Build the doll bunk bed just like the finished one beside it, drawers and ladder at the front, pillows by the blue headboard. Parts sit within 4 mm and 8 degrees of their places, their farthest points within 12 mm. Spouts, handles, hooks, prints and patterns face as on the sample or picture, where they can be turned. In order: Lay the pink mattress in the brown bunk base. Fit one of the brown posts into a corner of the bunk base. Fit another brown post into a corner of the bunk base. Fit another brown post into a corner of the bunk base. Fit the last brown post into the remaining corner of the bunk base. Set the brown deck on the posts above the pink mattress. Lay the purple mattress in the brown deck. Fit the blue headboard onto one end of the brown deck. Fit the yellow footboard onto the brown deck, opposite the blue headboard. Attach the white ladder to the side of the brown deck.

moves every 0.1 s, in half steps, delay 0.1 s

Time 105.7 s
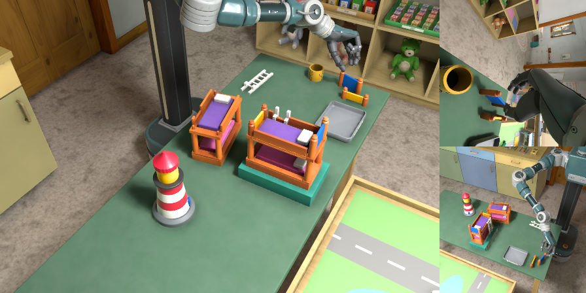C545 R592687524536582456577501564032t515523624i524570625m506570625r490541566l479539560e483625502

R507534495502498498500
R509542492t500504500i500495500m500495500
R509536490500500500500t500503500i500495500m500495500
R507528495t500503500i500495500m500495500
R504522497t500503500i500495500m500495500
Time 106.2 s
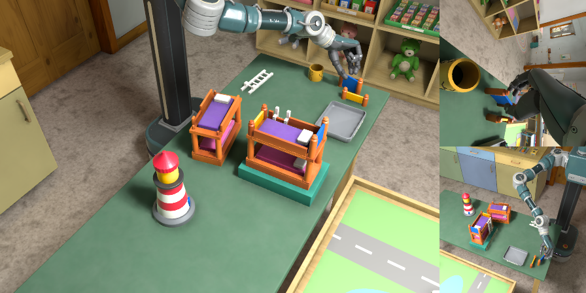C545 R594695522537582456576500565022t515528624i524564625m506564625r490541566l479539560e484629503

Rt500504500i500495500m500495500
R500502500t500504500i500495500m500495500
Rt500504500i500495500m500495500
Rt500504500i500495500m500495500
Rt500504500i500495500m500495500
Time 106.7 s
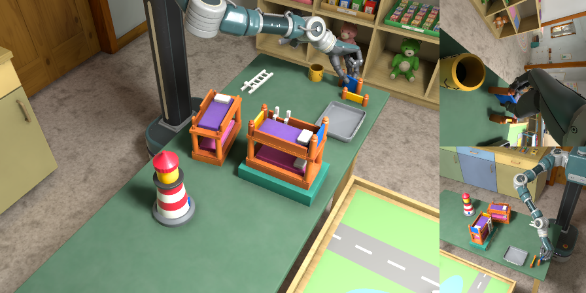C545 R595698521537582456576500564008t515533624i524556626m506556625r490541566l479539560e485631504

Rt500504500i500495500m500496500
Rt500503499i499498499m500498499
Rt501512496i498495497m500495497r500500498l500500498
Rt502520492i498492496m499492495r500500497
Rt502521492i498491496m499491495l501500497
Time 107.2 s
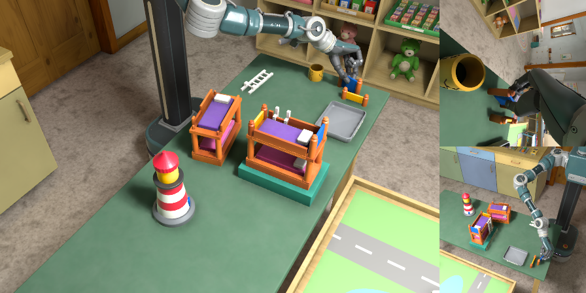C545 R595698521537582456576500565002t515535624i524553625m506553625r490540566l479539559e485631504

Ri498490496m499490495r500500497
Ri497489496r500500497l501501497
hold
Ri497490496r500500497l500500498
Rt502520492l500500498
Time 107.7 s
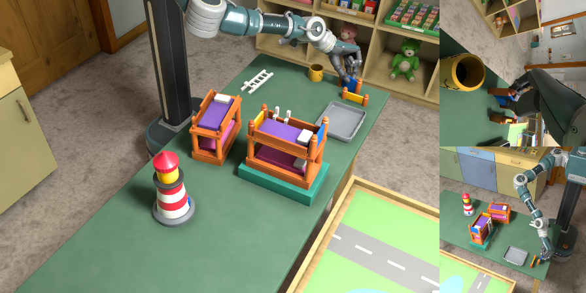C545 R595698521537582456576500565001t515536624i524552625m507552625r491540560l479540555e485631504

R498496502r499500497l500500498
R498482502
R498464502r500501498l500501498
R492446499
R481438495500496500500e477458482
R455438483500492500500r499501499l500501499e453450471
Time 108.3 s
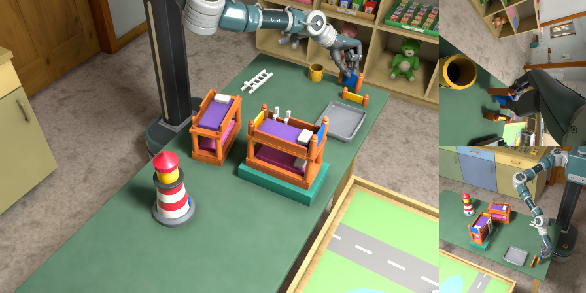C545 R594691521537582456576500565001t515537624i524552625m507552625r490541557l479541552e484627503

R429448473500488500500e427454466
R409460467502486500500e407460465
R402468462502484500500r500502499e398468470
R398474460500484500500e393474477
R398474462500484500500e392484486
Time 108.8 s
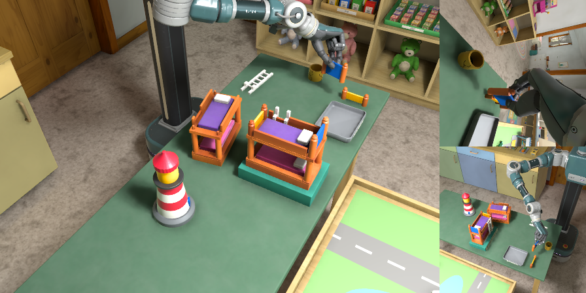C545 R576679513542582461569499572001t515537624i524552625m507552625r490542556l478542551e464616495

R398474462502484500500e391496494
R398474462502484500500e393502502
R398476462502484500500e392502508
R398476462502484500500
R400474460500482500500
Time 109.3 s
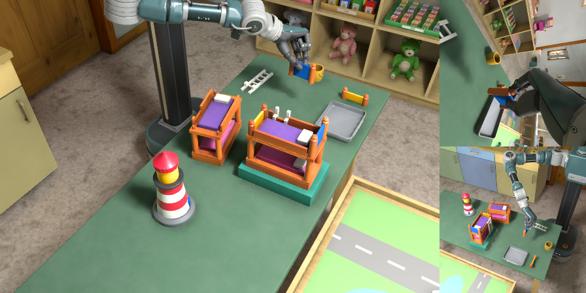C545 R549672503548582468558497581001t515537624i524552625m507552625r490543555l478542551e435614494

R398474460500482500500
R398474460502484500500
R398474460502484502500
R400474460500484502500
R404476461500484500500
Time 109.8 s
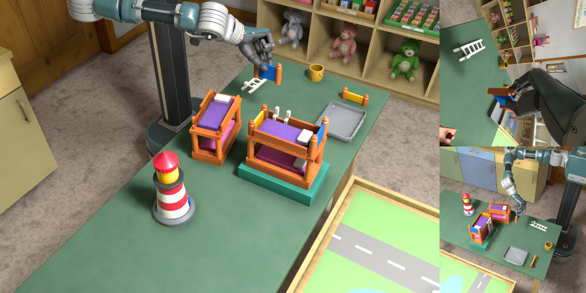C545 R523665493553581476546496589001t515537624i524552625m507552625r490543555l478542551e411614501

R411480464502486500500
R419482467502488500500
R431488473500488502500
R444496479500490502500
R467512487
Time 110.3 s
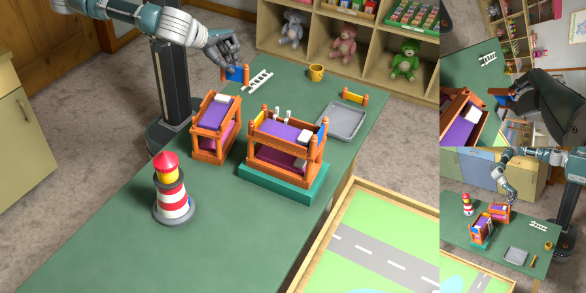C545 R501660484556581484534495594001t515537624i524552625m507552625r490543555l478542551e399613508

R487524496
R498520500
hold
hold
hold
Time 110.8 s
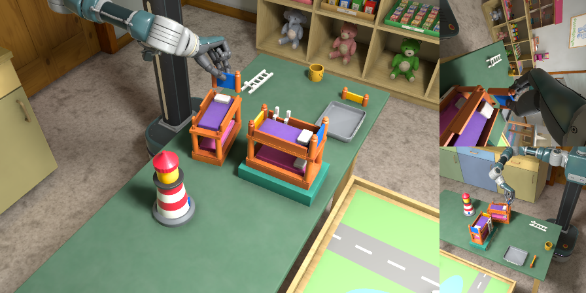C545 R497664482556582485532495595001t515537624i524552625m507552625r490543555l478542551e398613508

R499502506
R499504508500502500500
R499508506
R499510504
R500510502
R500508502
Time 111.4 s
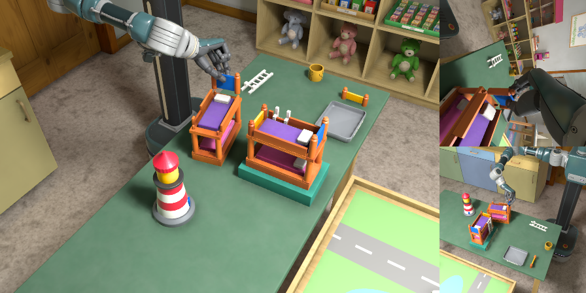C545 R496666483555582485533495594001t515537624i524552625m507552625r490543555l478542551e398613509

R501504504
R501502504
R498504502
R498508502
R500508502
